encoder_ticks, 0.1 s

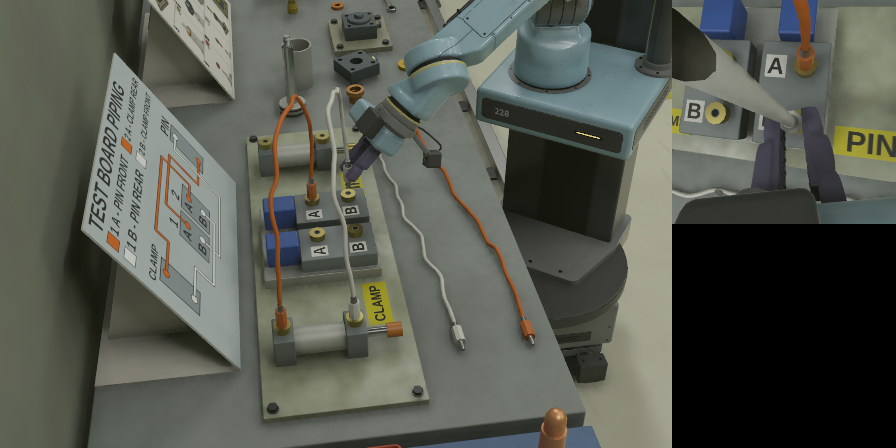R joints -30 48 -48 87 10 22 23, 738 -58 108, 56 -42 -71, -60 -80 1, 12. Torso joints 457. Base. Camera 1678 540 909, -64 -44 -63, -53 85 -5
1706,2596,1507,3039,2162,2302,2310,12,457,0,0,2048

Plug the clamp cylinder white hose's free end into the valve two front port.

1706,2596,1507,3039,2161,2303,2310,0,457,0,0,2048
